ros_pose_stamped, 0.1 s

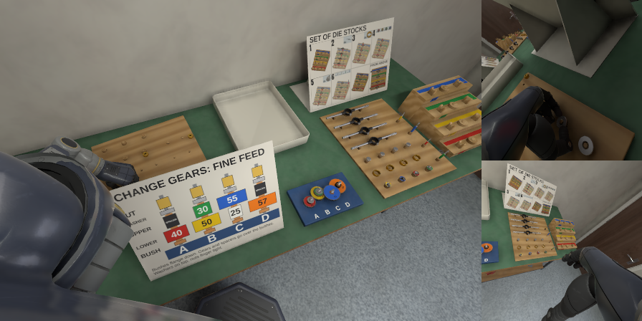R 432 -401 451, 0 0 -100, 100 0 0, 96, tips 15 -12 123, 21 106 124, 4 106 125, -13 107 122, -28 104 102. L 283 524 11, 0 -1 -100, -39 92 0, 9, tips 17 -29 106, 18 -62 107, 7 -44 73, -10 -41 66, -21 -39 59. Base. Head 24 56. Camera 98 29 739, 52 23 -83, 40 -92 0
right_pose: {position: {x: 0.4319, y: -0.4007, z: 0.4510}, orientation: {x: -0.708, y: -0.707, z: 0.000, w: 0.001}}
right_gripper: {position: 0.0960}
right_thumb: {thumb_x: 0.0149, thumb_y: -0.0120, thumb_z: 0.1231}
right_index: {index_x: 0.0211, index_y: 0.1056, index_z: 0.1242}
right_middle: {middle_x: 0.0039, middle_y: 0.1063, middle_z: 0.1253}
right_ring: {ring_x: -0.0125, ring_y: 0.1067, ring_z: 0.1216}
right_little: {little_x: -0.0281, little_y: 0.1044, little_z: 0.1022}
left_pose: {position: {x: 0.2833, y: 0.5236, z: 0.0109}, orientation: {x: 0.201, y: -0.980, z: 0.002, w: 0.003}}
left_gripper: {position: 0.0090}
left_thumb: {thumb_x: 0.0172, thumb_y: -0.0286, thumb_z: 0.1057}
left_index: {index_x: 0.0180, index_y: -0.0616, index_z: 0.1071}
left_middle: {middle_x: 0.0067, middle_y: -0.0437, middle_z: 0.0735}
left_ring: {ring_x: -0.0103, ring_y: -0.0407, ring_z: 0.0656}
left_little: {little_x: -0.0214, little_y: -0.0391, little_z: 0.0591}
base: {forward: 0.0000, left: 0.0000, turn_left: 0.000}
head: {pan: 0.411, tilt: 0.970}

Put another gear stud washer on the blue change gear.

right_pose: {position: {x: 0.4318, y: -0.4003, z: 0.4512}, orientation: {x: -0.708, y: -0.707, z: 0.001, w: 0.001}}
left_pose: {position: {x: 0.2831, y: 0.5242, z: 0.0125}, orientation: {x: 0.201, y: -0.980, z: 0.002, w: 0.003}}
left_gripper: {position: 0.0048}
left_thumb: {thumb_x: 0.0178, thumb_y: -0.0309, thumb_z: 0.1049}
left_index: {index_x: 0.0184, index_y: -0.0588, index_z: 0.1061}
left_middle: {middle_x: 0.0067, middle_y: -0.0436, middle_z: 0.0711}
left_ring: {ring_x: -0.0103, ring_y: -0.0407, ring_z: 0.0632}
left_little: {little_x: -0.0207, little_y: -0.0391, little_z: 0.0566}
